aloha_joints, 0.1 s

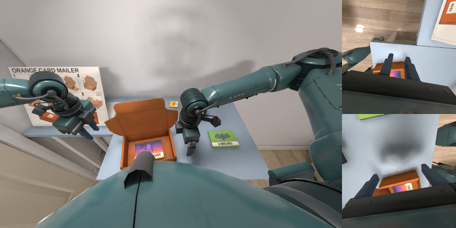R joints 93 40 -107 129 -98 77 4, 321 -122 97, 1 -1 -100, -100 7 -1, 110. L joints 107 56 -114 117 -85 77 -51, 398 235 142, -1 0 -100, 94 -34 -1, 30. Torso joints 443. Base. Head -11 49. Camera 106 -16 518, 65 -13 -75, -20 -98 0
[1.868, 0.974, -1.990, 2.049, -1.492, 1.352, -0.885, 0.27, 1.617, 0.693, -1.862, 2.256, -1.716, 1.352, 0.077, 1.00, 0.443, 0.000, 0.000, 0.000, -0.199, 0.849]

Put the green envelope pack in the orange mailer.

[1.869, 0.974, -1.990, 2.049, -1.491, 1.353, -0.884, 0.27, 1.622, 0.886, -1.892, 2.293, -1.741, 1.344, -0.058, 1.00, 0.443, 0.000, 0.000, 0.000, -0.202, 0.847]
